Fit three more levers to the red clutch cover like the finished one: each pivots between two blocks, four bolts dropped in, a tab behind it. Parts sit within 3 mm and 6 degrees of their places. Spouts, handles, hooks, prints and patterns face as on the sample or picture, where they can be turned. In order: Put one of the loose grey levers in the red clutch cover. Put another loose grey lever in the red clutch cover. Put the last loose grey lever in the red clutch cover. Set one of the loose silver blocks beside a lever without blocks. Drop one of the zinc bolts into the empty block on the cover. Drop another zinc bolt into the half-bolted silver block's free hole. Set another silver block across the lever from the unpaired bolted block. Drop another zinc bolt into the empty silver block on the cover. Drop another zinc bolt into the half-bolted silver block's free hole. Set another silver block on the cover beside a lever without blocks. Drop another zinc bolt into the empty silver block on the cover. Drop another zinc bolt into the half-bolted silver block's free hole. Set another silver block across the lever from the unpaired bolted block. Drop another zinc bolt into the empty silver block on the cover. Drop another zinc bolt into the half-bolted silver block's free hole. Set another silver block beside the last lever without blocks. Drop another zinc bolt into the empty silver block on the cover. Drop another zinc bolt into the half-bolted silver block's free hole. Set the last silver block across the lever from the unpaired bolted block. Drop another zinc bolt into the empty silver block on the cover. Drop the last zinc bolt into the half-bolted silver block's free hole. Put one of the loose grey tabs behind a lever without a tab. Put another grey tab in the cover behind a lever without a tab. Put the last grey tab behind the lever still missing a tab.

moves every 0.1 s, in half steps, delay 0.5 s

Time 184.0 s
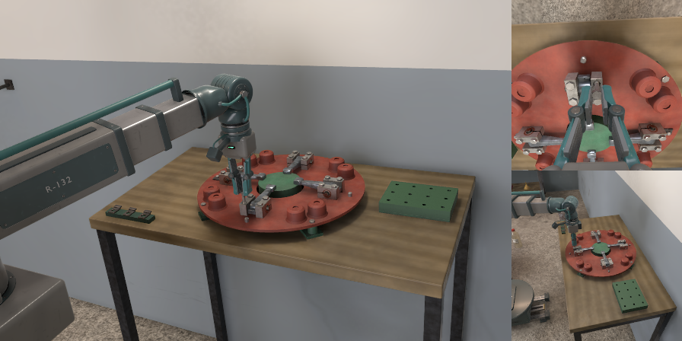C523 R481635536500600500411500545012e462580519

hold
hold
R500500500500500500510
hold
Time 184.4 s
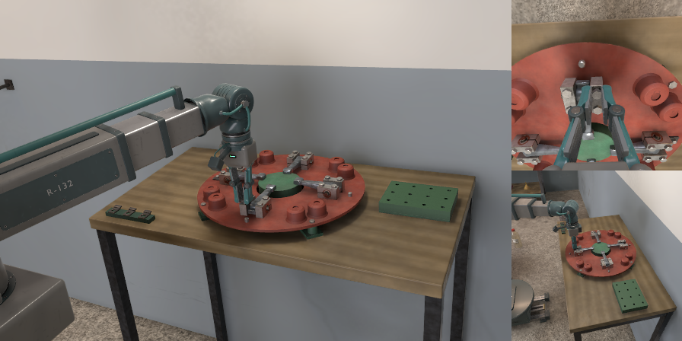C523 R481640536500600500411500545012e462585519

hold
hold
hold
hold
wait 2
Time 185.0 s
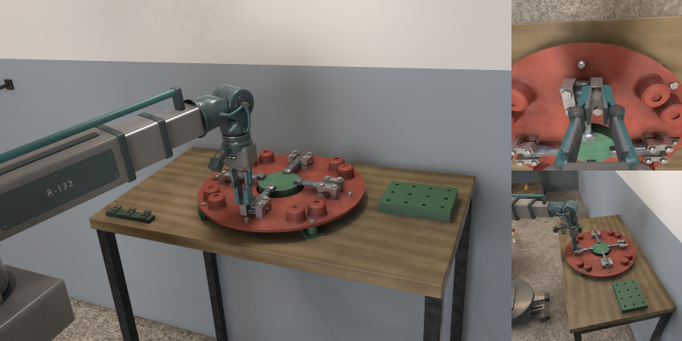C523 R481640536500600500411500545012e462585519

R497486501
R488476505500500500510
R458476513
R420484523499500502500
R379492533
R349498541496500502500
